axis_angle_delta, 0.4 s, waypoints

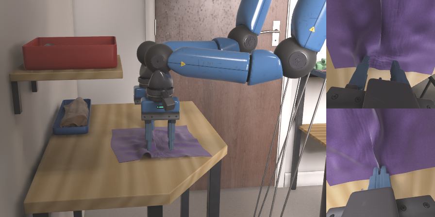R 496 -114 14, 0 0 -100, 100 0 0, 2. L 492 107 30, 0 0 -100, -100 7 0, 46. Base. Camera 614 1100 402, -13 -96 -27, -99 13 0

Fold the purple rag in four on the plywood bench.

right position: 0.0 0.0 -0.2; rotation: 0.84 0.54 0.01 0.2; gripper: 0.0
left position: -0.2 0.3 -1.4; rotation: 0.05 1.00 0.04 0.1; gripper: 4.3
base: 0.0 0.0 0.0
